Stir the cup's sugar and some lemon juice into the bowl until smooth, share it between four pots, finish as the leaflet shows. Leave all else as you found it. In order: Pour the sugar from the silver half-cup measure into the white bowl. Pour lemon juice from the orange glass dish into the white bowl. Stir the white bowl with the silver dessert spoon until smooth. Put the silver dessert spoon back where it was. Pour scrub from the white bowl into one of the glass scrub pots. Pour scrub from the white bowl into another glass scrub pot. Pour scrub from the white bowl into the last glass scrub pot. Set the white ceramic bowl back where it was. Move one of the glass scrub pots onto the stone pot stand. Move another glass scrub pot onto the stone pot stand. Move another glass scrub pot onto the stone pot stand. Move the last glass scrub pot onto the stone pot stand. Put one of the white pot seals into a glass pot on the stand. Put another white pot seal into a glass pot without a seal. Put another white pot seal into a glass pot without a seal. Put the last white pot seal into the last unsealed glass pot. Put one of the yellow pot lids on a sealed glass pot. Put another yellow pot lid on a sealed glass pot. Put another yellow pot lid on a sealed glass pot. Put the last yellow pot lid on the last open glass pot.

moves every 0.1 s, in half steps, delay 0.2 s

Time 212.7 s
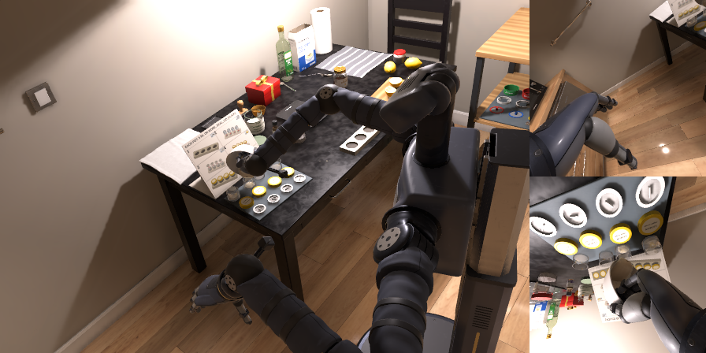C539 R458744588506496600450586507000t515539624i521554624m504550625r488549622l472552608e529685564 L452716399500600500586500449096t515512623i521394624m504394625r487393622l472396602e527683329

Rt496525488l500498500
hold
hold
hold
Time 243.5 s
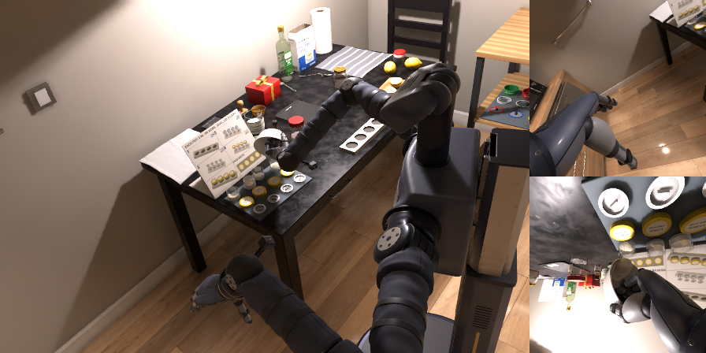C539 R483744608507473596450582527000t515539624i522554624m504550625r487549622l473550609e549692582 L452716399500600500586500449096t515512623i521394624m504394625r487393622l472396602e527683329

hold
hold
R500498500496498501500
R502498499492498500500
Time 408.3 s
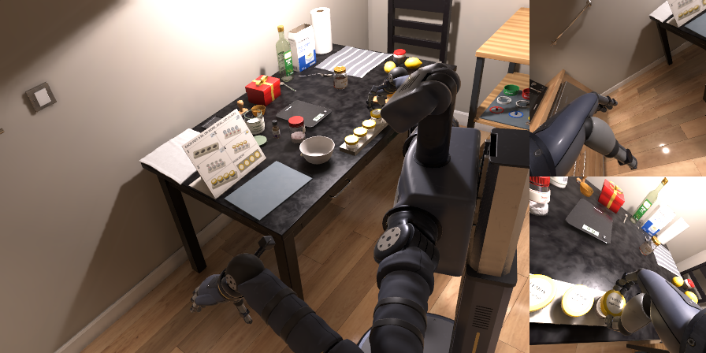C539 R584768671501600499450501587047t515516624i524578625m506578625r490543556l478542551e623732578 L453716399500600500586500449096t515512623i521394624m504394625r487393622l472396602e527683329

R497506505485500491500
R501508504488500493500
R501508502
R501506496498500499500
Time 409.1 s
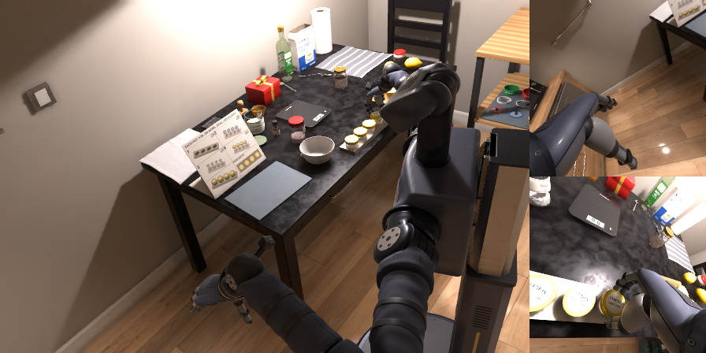C539 R584770671507599488451514586047t517516624i524578625m506578625r490543556l478542551e620728582 L452716399500600500586500449096t515512623i521394624m504394625r487393622l472396602e527683329

R500504500515500509500
R500510500510500506500
R500514500
R500516500
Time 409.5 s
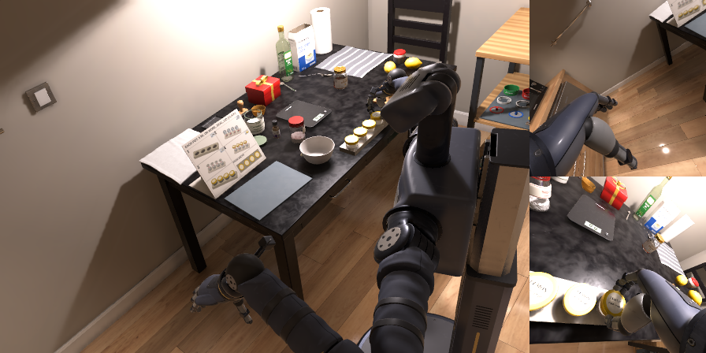C539 R584770670501600499450501587047t516516624i524578625m506578625r490543556l478542551e623734577 L453716399500600500586500449096t515512623i521394624m504394625r487393622l472396602e527683329

R500516500
R500516500
hold
hold
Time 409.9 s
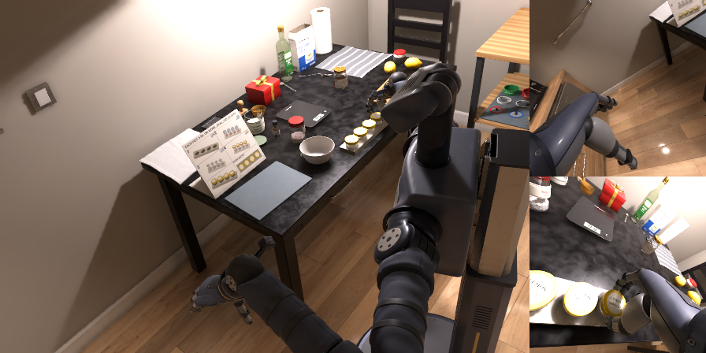C539 R584772671499600501450499587047t515515624i524577625m506577625r490543556l478542551e623735576 L453716398500600500586500449096t515512623i521394624m504394625r487393622l472396602e527683329

hold
R502518499
R502520499
R502522499
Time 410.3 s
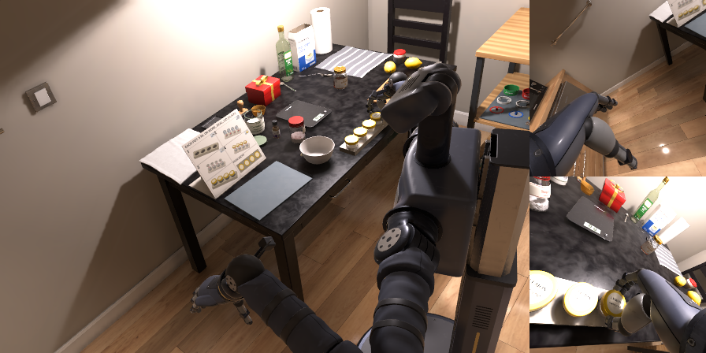C539 R584772671499600501450498587047t515515624i524577625m506577625r490543556l478542551e623736576 L453716398500600500586500449096t515512623i521394624m504394625r487393622l472396602e527683329

R502524499
Rt504531493m500487497
hold
hold
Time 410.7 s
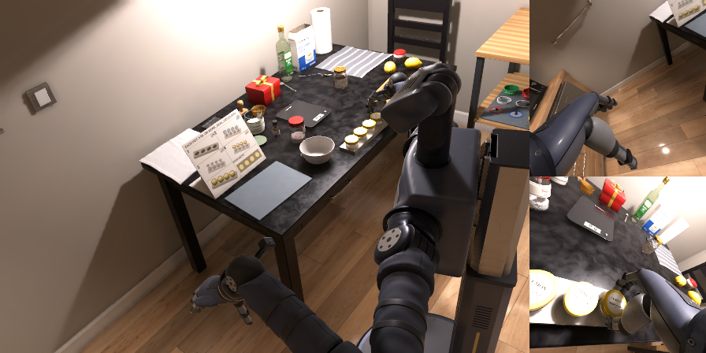C539 R584772671499600502450498587047t515515624i524577625m506577625r490543556l478542551e623736576 L453716398500600500586500449096t515512623i521394624m504394625r487393622l472396602e527683329

R500510500t502516498i499492499m500494499
R498502501t499500500i500499500m500499500
R498500501t500499500i500501500m500501500
R500500500t500498500i500503500m500503500
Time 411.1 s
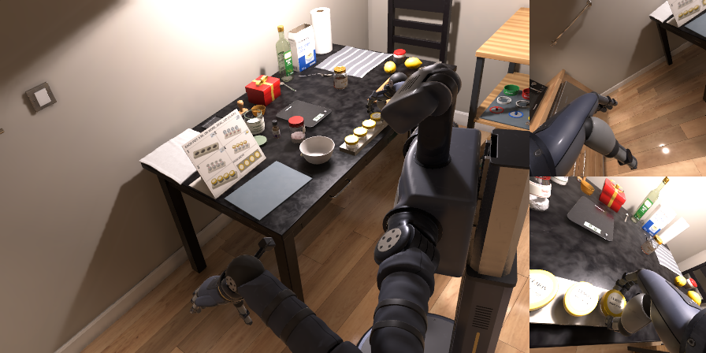C539 R584772671499600501450498587047t515515624i524577625m506577625r490543556l478542551e623736576 L453716398500600500586500449096t515512623i521394624m504394625r487393622l472396602e527683329

R499490498t500498500i500504500m500504500
R500476500t500493500i500508500m500508500r500499502l500499501
R500462500i500508500m500508500r500497503l501498505
R500456500t501495500m500505500r500499505l500499503
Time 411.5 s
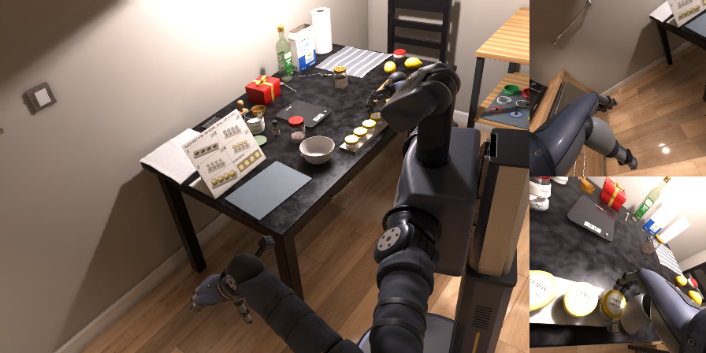C539 R583772670500600500450500587053t514512624i524580625m506580625r490543556l478542551e623735576 L453716399500600500586500449096t515512623i521394624m504394625r487393622l472396602e527683329

R500462500t501499500i499502500r500499503l501499506
R500474500r500501505l501499504
R500488500r500499505
R500496500r500499505l500500502
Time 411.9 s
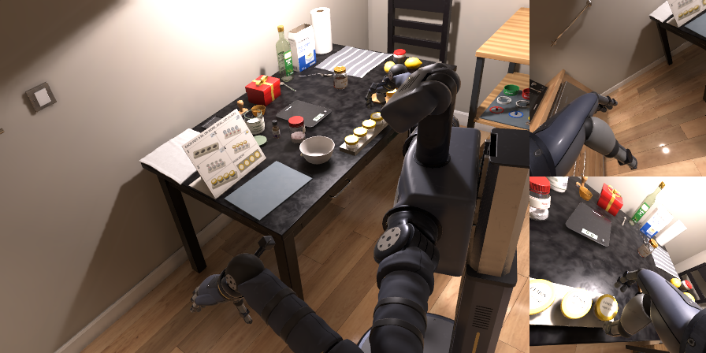C539 R583763671500600501450499587067t515506624i524587625m506587625r490541560l478540555e624732578 L453716399500600500586500449096t515512623i521394624m504394625r487393622l472396602e527683329

Rr500500502l500500501
Rr500500501
R499498498t500497500i500504500m500504500
R497482495500498500500t500488500i500512500m500512500
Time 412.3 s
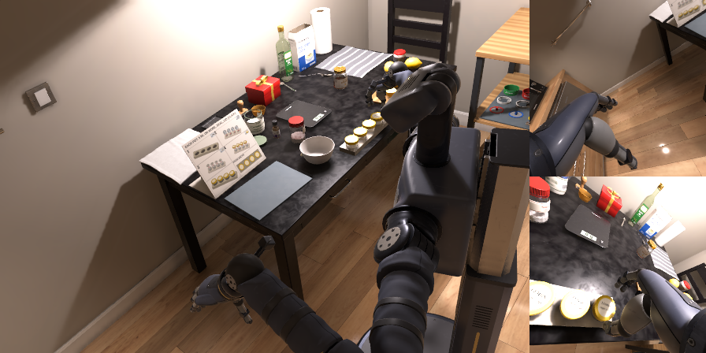C539 R583761671500600500450500587066t515506624i523587625m506587625r490540566l478539559e624732578 L453716399500600500586500449096t515512623i521394624m504394625r487393622l472396602e527683329

R490466484500494500500t500486500i500516500m500517500
R469462454500486500500t500487499e516502492
R449470424498480501500
R439478409498476501500
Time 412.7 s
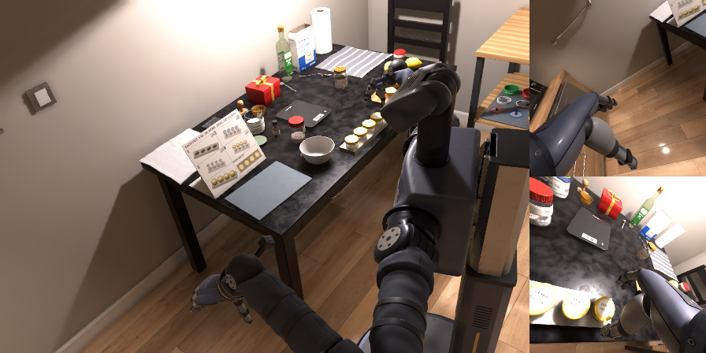C539 R582758669500600501448499586088t515496625i524599625m506598625r490540566l479539559e624731578 L453716399500600500586500449096t515512623i521394624m504394625r487393622l472396602e527683329

R436480407500474500500
R437480409498472501500
R439480409498472501500
R438480407498474501500
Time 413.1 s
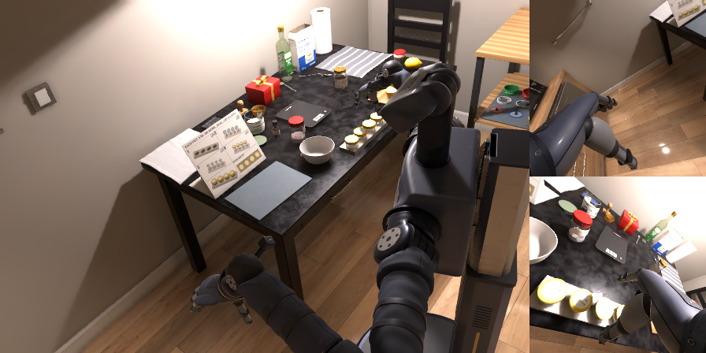C539 R570752651500600501435499576096t515490624i524604625m506604625r490540566l479539559e628736574 L453716399500600500586500449096t515512623i521394624m504394625r487393622l472396602e527683329

R438480407498474501500
R436480407498472501500e499496502
R437480409498472501500
R437480409498474499500
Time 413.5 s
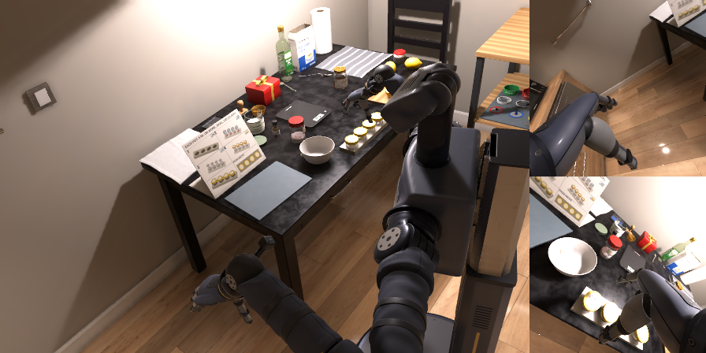C539 R557748632500600501421500561096t515489623i524604625m506604625r490540566l479539559e628738572 L453716399500600500586500449096t515512623i521394624m504394625r487393622l472396602e527683329

R436480407498474501500
R436480407498474501500
R437480409498474501500
R439478409498474501500
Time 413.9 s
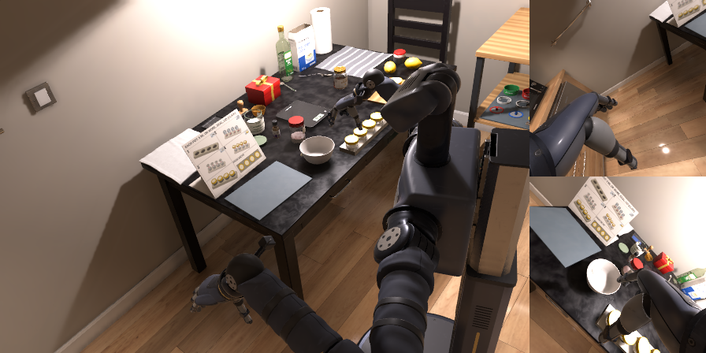C539 R543743612501600501410500544096t515489623i524604625m506604625r490540566l479539559e626736574 L453716399500600500586500449096t515512623i521394624m504394625r487393622l472396602e527683329

R440480412498474501500
R450484428499478502500
R463488448499484502500
R480492472
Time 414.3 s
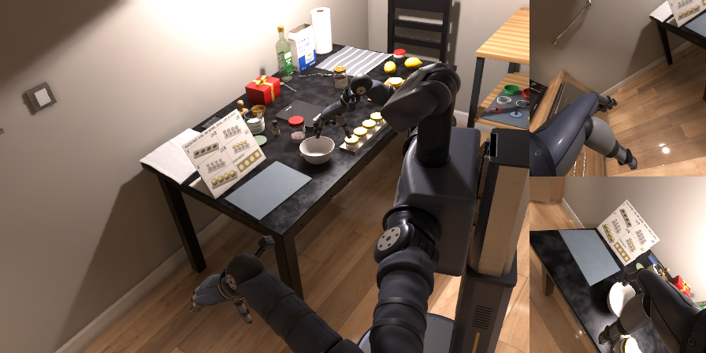C539 R530739592501600500404501526096t515489623i524604625m506604625r490540566l479539559e621730580 L453716399500600500586500449096t515512623i521394624m504394625r487393622l472396602e527683329

hold
hold
hold
hold
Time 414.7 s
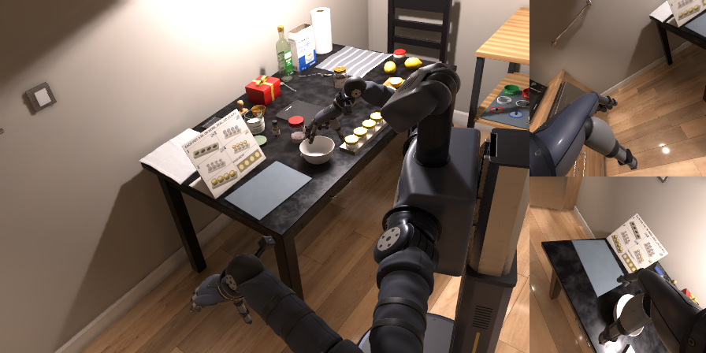C539 R524737585500600500402500519096t515489623i524604625m506604625r490540566l479539559e619726583 L453716399500600500586500449096t515512623i521394624m504394625r487393622l472396602e527683329

hold
hold
hold
hold
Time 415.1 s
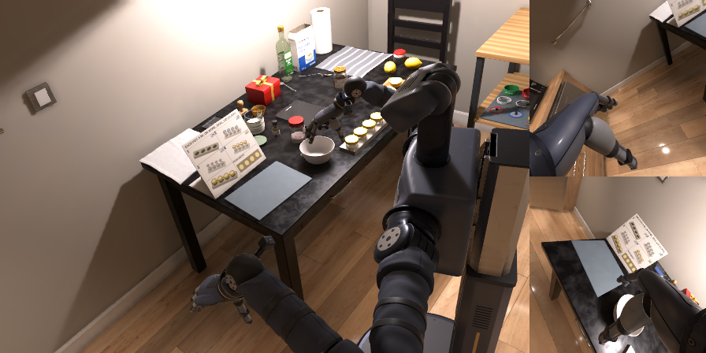C539 R524737585500600500402500519096t515489623i524604625m506604625r490540566l479539559e619726583 L453716399500600500586500449096t515512623i521394624m504394625r487393622l472396602e527683329

hold
hold
hold
hold
